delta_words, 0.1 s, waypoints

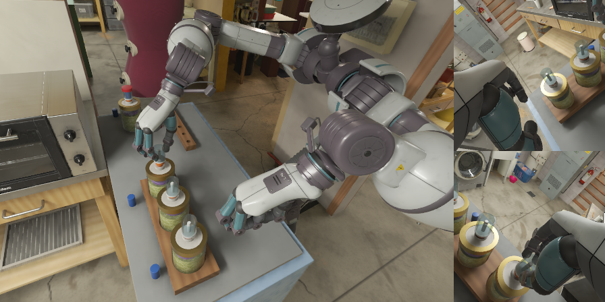R -145 463 525, 0 100 -2, -68 -2 -74, 23, tips 22 36 153, 34 79 154, 8 79 154. L 96 420 270, 0 100 0, 96 0 29, 23, tips 24 -28 133, 25 -88 135, 9 -54 92. Camera 673, 7 64 76, 99 -11 0

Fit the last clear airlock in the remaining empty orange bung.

R down 14 tipaway 0 close 15t504535487i497480493m500486495 L right 0 tipaway 0 open 1t500500500i500500500m500500500
